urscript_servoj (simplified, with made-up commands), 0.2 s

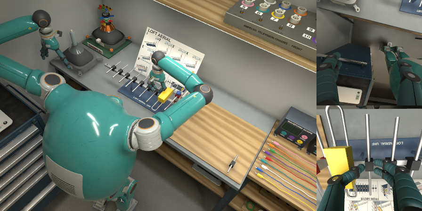R joints 91 44 -68 100 87 -93 -9, 458 -73 140, 1 -2 -100, 11 99 -2, 20, tips 0 -19 144, 12 18 146, -12 18 146. L joints 93 130 -51 135 -50 100 -55, 215 377 334, 0 0 -100, 0 -100 0, 126, tips 0 75 145, 12 -74 147, -12 -74 147. Torso joints 466. Base. Camera -402 -456 1186, 57 24 -78, 46 -89 6
right: servoj([1.5944, 0.7717, -1.1880, 1.7455, 1.5200, -1.6225, -0.1627])
right: rq_move(215)
right: set_thumb([0.000, -0.019, 0.144])
right: set_index([0.012, 0.018, 0.146])
right: set_middle([-0.012, 0.018, 0.146])
left: servoj([1.6294, 2.2684, -0.8900, 2.3602, -0.8752, 1.7374, -0.9585])
left: rq_move(0)
left: set_thumb([0.000, 0.075, 0.145])
left: set_index([0.012, -0.074, 0.147])
left: set_middle([-0.012, -0.074, 0.147])
set_torso([0.466])
set_base([0.000, 0.000, 0.0000])

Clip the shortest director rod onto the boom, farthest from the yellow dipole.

right: servoj([1.6049, 0.7690, -1.1821, 1.7401, 1.5302, -1.6327, -0.1627])
right: rq_move(209)
right: set_thumb([0.000, -0.021, 0.145])
right: set_index([0.012, 0.019, 0.147])
right: set_middle([-0.012, 0.020, 0.147])
